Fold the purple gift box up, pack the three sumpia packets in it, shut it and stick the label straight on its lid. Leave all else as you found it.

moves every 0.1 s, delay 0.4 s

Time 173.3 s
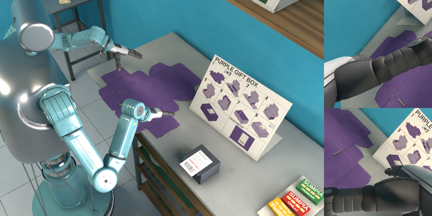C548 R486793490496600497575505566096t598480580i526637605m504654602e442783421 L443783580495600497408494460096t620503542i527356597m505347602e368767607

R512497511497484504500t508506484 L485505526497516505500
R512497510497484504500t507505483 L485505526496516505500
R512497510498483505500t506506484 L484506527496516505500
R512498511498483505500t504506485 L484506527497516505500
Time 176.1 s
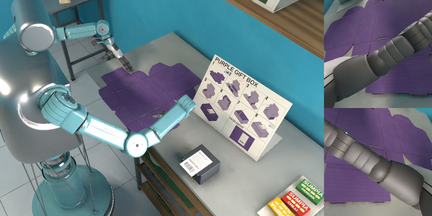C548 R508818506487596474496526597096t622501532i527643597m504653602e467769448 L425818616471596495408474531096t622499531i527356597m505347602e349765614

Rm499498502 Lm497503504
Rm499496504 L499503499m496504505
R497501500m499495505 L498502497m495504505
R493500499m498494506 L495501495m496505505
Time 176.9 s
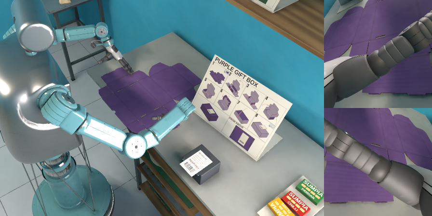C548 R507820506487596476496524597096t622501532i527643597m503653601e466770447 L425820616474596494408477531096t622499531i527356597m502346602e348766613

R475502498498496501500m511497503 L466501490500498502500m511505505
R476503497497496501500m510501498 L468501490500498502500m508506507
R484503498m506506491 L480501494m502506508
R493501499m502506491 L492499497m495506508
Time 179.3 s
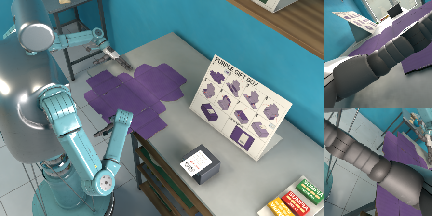C548 R444819498503600492462509592096t622501532i527643597m504654602e437781413 L428831624514595472415526547096t622499531i527356597m504346602e352771608

R500516499 L501503496
R500514499
R501511500 Lm500496494
R501511500m501499501 L500501500m500498496
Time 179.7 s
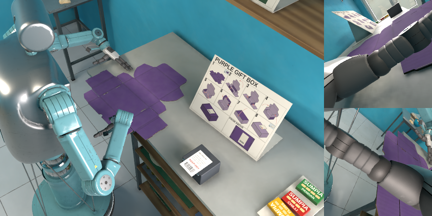C548 R444822498503600492462509592096t622501532i527643597m504654602e436781413 L428832623513595472415525546096t622499531i527356597m504346602e352772607

R501509500m501498502 L506501497500502500500m500499498
Rm500497503 L516500491500503500500
Rm500496503 L524500487500504500500m500494492
Rm500496504 L526500486500505500500
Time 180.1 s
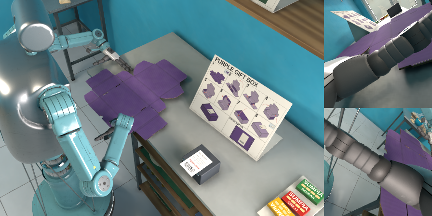C548 R444827498503600493462508592096t622501532i527643597m505654601e435781412 L428833623513595472415525546096t622499531i527356597m504345601e352772607

R499496500m499497503 L520500489m500494491
R497487501499502500500m498500501 L509500495501502500500m500501501
R496482506500505500500m498500501 Lm500504505
R495484515502507500500m499503498 L500499501500500500500
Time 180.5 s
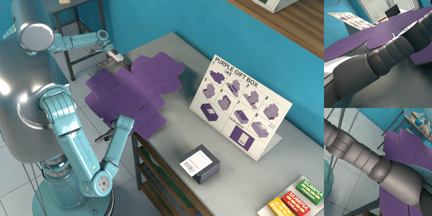C548 R444828498503600493462508592096t622501532i527643597m505652603e434781412 L435833619512595471418526550096t622499531i527356597m504343599e358772606

R493488526504509501500m501502498 Lm500499498
R491491537505511501500 L500500500i500500499m500494491
R490494543506512501500e484521535 Li501499497m499494491
R490497544506512501500e480520536 Lm499494491
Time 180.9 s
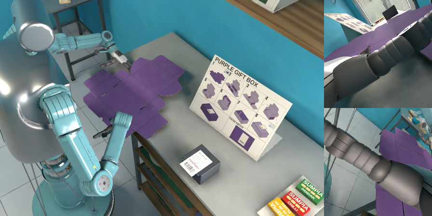C548 R443823500503600493467508594096t622501531i527643597m503651604e435782413 L439833617511595472419525553096t622499531i527357597m504346601e364771605

R490501544506512501500 Li500499499m500495493
R490505544505513500500 Li500500501m501494491
R490508543505512500500 Li499502503m501495491
R491510540505511500500 Li500504505
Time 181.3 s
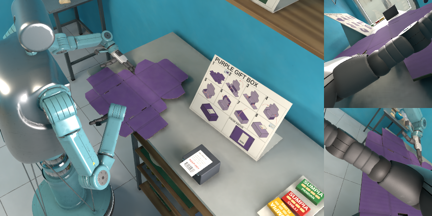C548 R439819516500600500482500598096t622501531i527643597m504653602e430789424 L439833617511595471419525553096t622499531i527356596m504344599e364771605

R493514530504509500500e490504518 Li500505506m500499498
R495518517501505500500e499501507 Li500501502m499499499
R498520504498502500500e501500502 Li500498498m499500500
R498520494494501500500 Li501495494m498501501
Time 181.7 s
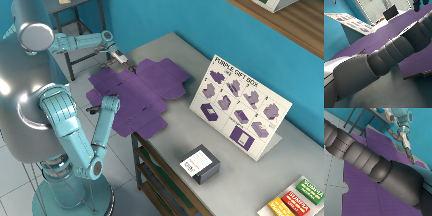C548 R434822535500600507501493600096t622501531i527643597m504653602e421795439 L439833617511595471419525553096t622499531i526357596m505339592e364771605

R498521487490500500500m500498502e504500499 Li502494493m499505506
R499523483486500501500m500492509e509499501 Li503495493m500508509
R499523483485500502500i501493508m501487516e508499503 Li501500499m501511511
R499521486i501486517m501486519 Li500503503m503510511
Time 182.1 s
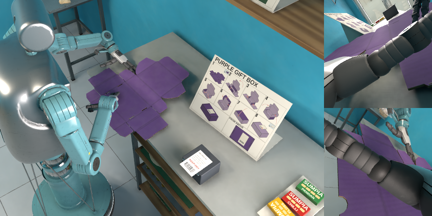C548 R432829540501600507508493599096t622501531i527644596m504658596e418796444 L439833617511595472419525553096t622499531i526357597m504341595e364771605

Ri502486517m501486519 Li498504504m503509509
Ri503486518m501486520 Li497504505m504506507
Li498501502m503502503
Li500499499m503499500
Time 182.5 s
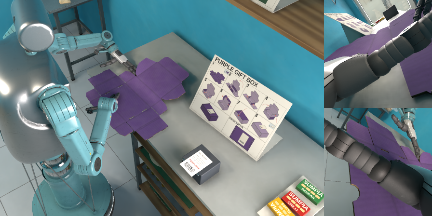C548 R432831538501600502509498600096t622501531i527652585m504665585e420796443 L439832617511595472419525553096t622499531i528355595m503348603e364771605

Ri502486518m499486520 Li501498498m502497497
Ri502487518m498486520 Lm501496495
Rm497486520 Lm500494491
Ri501487518m496486520 L505499501503502498500m500494491
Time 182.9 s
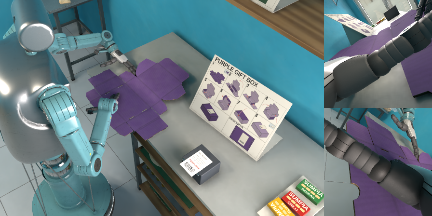C548 R432831538501600503509497600096t622501531i528652584m505665585e420796443 L439832617512595471419526552096t622499531i526358599m505348604e364771605

Rm495486520 L512496504508504494500m499494491
Ri500487518 L515490506510506493500m499494491
L512484505510507495500m498494491
L505477501508507499500m497494491
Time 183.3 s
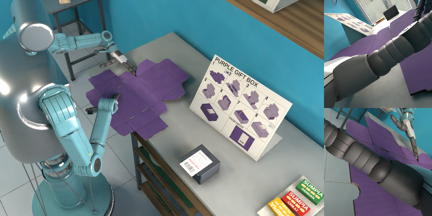C548 R432831538500600503509497600096t622501531i528652585m505665585e420796442 L439833617512595472419526553096t622499531i526357597m505345601e364771605

Ri501487517m497486519 L497470498507506503500m497494491
Rm498486519 L492467493506506505500i501499498m499494491e481490514
Ri502487517m499486519 L488468489506505506500i501498497m502495491
Ri502486517m500486519 L485472484506504506500i501497496m505495492
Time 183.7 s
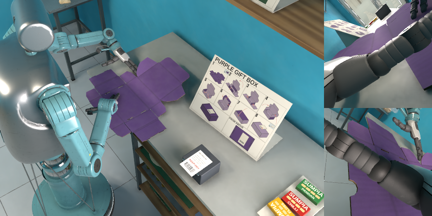C548 R432831538501600504508496600096t622501531i527651586m503664586e420796442 L443828619516597484426523563096t622499531i526357598m504344599e365770606

Ri502486517m501486519 L484477480505504506500i501497496m508495492
L483485476504504505500i500499499m512495491
L482492473503503503500i499501502m514497493
Ri500486517 L481500471502503502500i498502504m513500498
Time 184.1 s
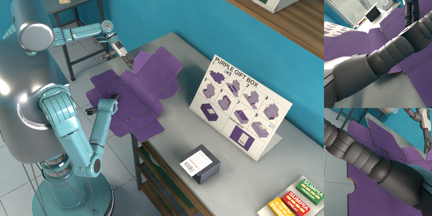C548 R432831537501600504508496600096t622501531i528651587m504663587e420796442 L439815617507600494429509570096t622499531i527357596m500341595e357766611

Ri499486517 L479508473m508502501
Ri498486517m498486519 L480515477i498503504m502502503
Ri497486517 L481520481i498500500m496502503
Ri497486517m498486519 L483523485i499495493m491502503
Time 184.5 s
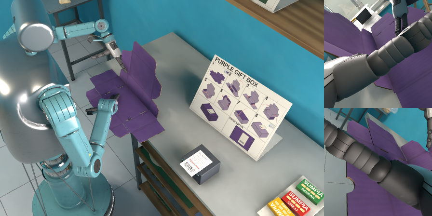C548 R432831537501600504509496600096t622501531i529651587m505663587e420796442 L430809605500600500431500573096t622499531i527355596m510339592e346765614

L485525488m491503503
L489520492i501495492m496502502
Rm500486519 L494512497i503495492m506501502
Ri500486517m501486519 L503499505i504495492m516500501
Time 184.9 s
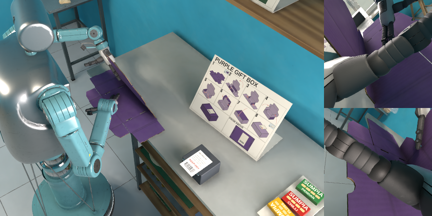C548 R432831537501600504509496600096t622501531i527651587m504663587e420796442 L423815597501600500432501573096t622499531i526357598m502341594e337767612

Rm502486519 L513486512i504495492m517500500
Ri501486517m503486519 L520479519i502495492m517501501
Ri501486517 L523478523i499495492m517502500
L524485527500501500500i496497495m511499497
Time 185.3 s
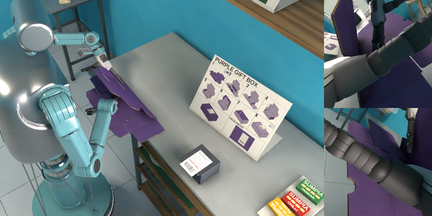C548 R432831537501600504508496600096t622501531i527651587m503663587e420796442 L421818595502600499432502573096t622499531i528353592m498341595e335767611

Ri499486517 L524493529499500499500i493501501m502497494
Ri498486517m500486519 L522504531497498497500i490506508m491494491
Ri497486517m499486519 L521514531494497494500i489513517m483495492
Ri496486517m498486519 L515523529494496493500i490514516m483495491
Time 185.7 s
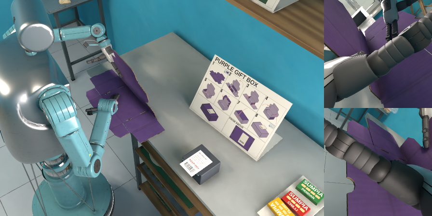C548 R432831537501600504509496600096t622501531i529651587m505663587e420796442 L428811603500600500432500573096t622499531i530348585m513343598e343766613

Rm497486519 L508528527495493494500i491514515m485497491
Ri497486517 L496525527498492497500i491515515m496497494
Ri499486517m499486519 L483518528503492502500i492514515m511498497
Ri502486517m501486519 L474509530508493507500i492513514m517497498
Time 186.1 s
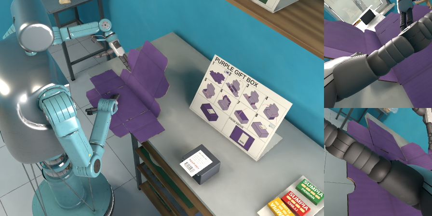C548 R432831537501600504509496600096t622501531i528651587m505664587e420796442 L437813614505600494431508572096t622499531i527352590m499340594e354765612

Ri506486517m502486519 L468501530510493510500i491512514m517497497
Ri509486517m502486519 L474499524509494509500i487514515m517495492
Ri510485517 L486500516i483513516m517495491
Ri509485517m499486519 L496501510i483513516m515496490
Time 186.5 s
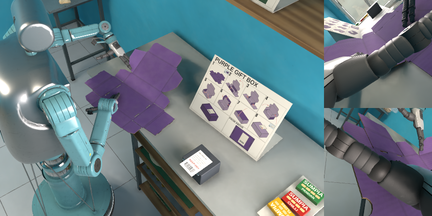C548 R432831538501600503508497600096t622501531i524651586m503664586e420796442 L434821624507599493426510566096t622499531i529352590m494342596e356767611

Ri507486517m495486519 Li483513516m510495490
Ri504486517m492486519 Li483512517m503495491
R498516493490499501500i502486517m488486519 L500499501i483513516m493494491
R499511498493499500500i500487517m486486519 L501495493i483513516m486494491
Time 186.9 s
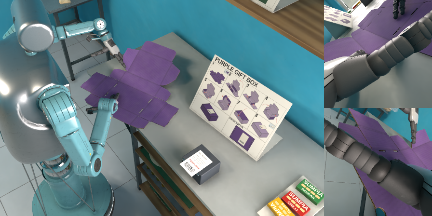C548 R433831538500600503509497600096t622501531i530651585m508664585e420796443 L426821629498600501424498564096t622499531i533348583m511343597e349764614

R500510499494499500500i499486517m485485519 L506495490i483513516m483495491
R500511497i499486516m487484518 L513499492i487514516m487495491
Ri500485516m492484518 L517501493501498501500i494514516m498495491
Ri503487515m500484518 L518502494i501514517m512494491
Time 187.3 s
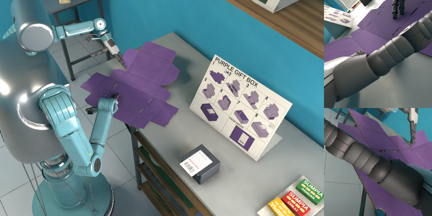C548 R432831539501600505509495599096t622501531i528650588m504663589e420796442 L425820628498600501423498564096t622499531i526349586m503344600e348764614

Ri507488513m508485517 L518502493i508514517m517493492
Ri510488513m514485517 L518503491i510514515m517493491
R500515494490499502500i510486514m516487515 L518504489i509514515m517494491
Ri507486514m516488513 L517504488i504514515m517495491e513499497
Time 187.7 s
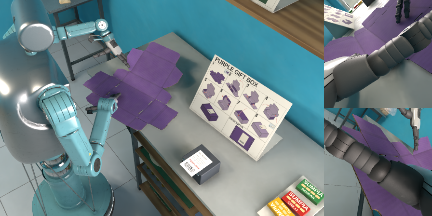C548 R432830540502600507508493599096t622501531i524646593m496659594e420796443 L430819625498600501422498563096t622499531i521351589m491346600e350765613

R497516495i501486513m515488512 L516504487i497511513m516495490
Ri493491510m509486514 L515504487i487510513m510495491
Ri485495506m501486515 L512505489i484510512m504494490
Ri484497503m494484516 Li483511513m498492488
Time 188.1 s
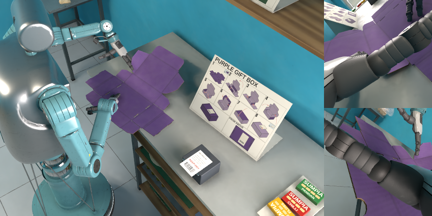C548 R433829539502600509510491599096t622501531i533643597m507656598e420796442 L438818622498600500421499561096t622499531i535354592m506347603e356765612

Ri485500499m489484516 Li483514515m495489486
Ri486500497m488483516 Li484514514m495489486
Ri492499499m489483517 Li484515514m499491488
Ri502497503m493483517 Li484515514m506492490
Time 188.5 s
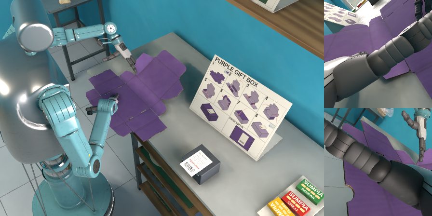C548 R432829539501600509510491599096t622501531i529644597m509656599e420795441 L443818617498600500421498562096t622499531i535355594m507350605e361765611

Ri514495507m497483517 Li484515513m514494493
Ri514493510m502484518 Li484514513m517495495
Ri514494509m505484518 Li484513512
Ri514492508m506484517 Li484511511m517495494
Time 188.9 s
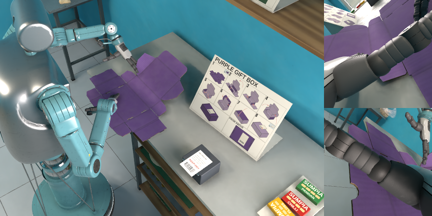C548 R432830539502600508507492599096t622501531i515645593m500658596e420796441 L443818616498600500422498562096t622499531i528354594m497348602e361765610

Ri514489510m505484517 L500503502m517495492
R498519492486500503500i512494505m502484516 L497496501502502500500i485511511m517495491
R496524486482499503500i508502497m497484516 L492487498501505500500i486514513m517495491
R495525485481498502500i502505492m491484517 L488483495501505500500i488516514m516495491
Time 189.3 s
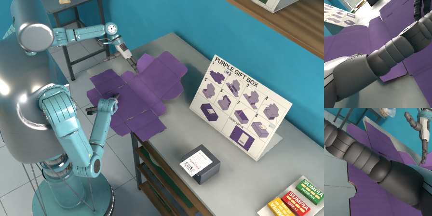C548 R433830539502600508508491599096t622501531i528644596m506657597e420795441 L443818617498600500422498562096t622499531i527354594m501348604e362765610

Ri497506492m486484518 L485484493500504499500i490515514m512494491
Ri493505492m484484518 L483486491500503499500i493516514m508494491
R499520492i493503495m484485518 L482487490500504500500i497516515m503493492
Ri495498503m488485519 L480489488499505500500i501516515m498493492
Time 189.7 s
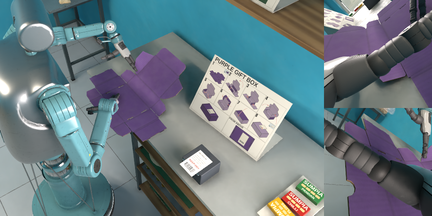C548 R433830538501600505510495599096t622501531i533648591m509661592e420795442 L441814616498600501425498566096t622499531i524354594m507350606e360764611

Ri499491514m493486520 L480491487499505500500i504514513m495493492
Ri505488518m501487520 L487495491i507502502m493494491
Ri510487518m507487520 Li504490491m493494491
Ri514486518m512487520 L500501500i500488489m497494491
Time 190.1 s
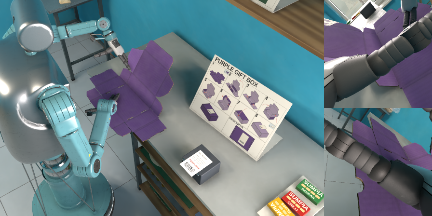C548 R431832537502600503507497600096t622501531i522654581m498666583e420795441 L433807611500600500429500570096t622499531i523364605m507350606e349763614

Ri513485518m513486520 Li498491491m502494491
Ri511485517m511486519 Lm508494491
Ri505486517m505486519 L501506499496500497500m513494491
Ri498487517m498486520 L502513498492500492500m516495491
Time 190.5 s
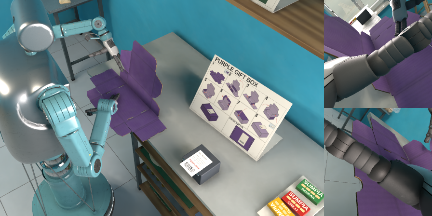C548 R432831537502600503508497600096t622501531i527653584m503665584e420795442 L429806608500600500430500572096t622499531i529363604m499345600e346763615

Ri491487517m492486520 L502517498489500490500i500499499m514496491
Ri486487516m487486519 L502517498489500489500i499499499m508498496
Ri484487516m486485519 L502518499489499489500i498499499m499501501
Ri487486516m488485519 L500519500489499489500i496501500m491503505
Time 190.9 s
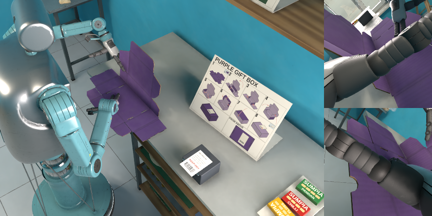C548 R433831537501600504511496599096t622501531i535651586m511664586e420795442 L429808608503600496430505571096t622499531i527357597m506340594e345763614

Ri492486516m494485519 L499514502493499493500i495502502m485510513
Ri500486517m502486519 L501506501497500497500i496502502m484516518
Ri507486517m510486519 Li501500501m489517517
Ri512485517m516486519 Li503500500m499516514
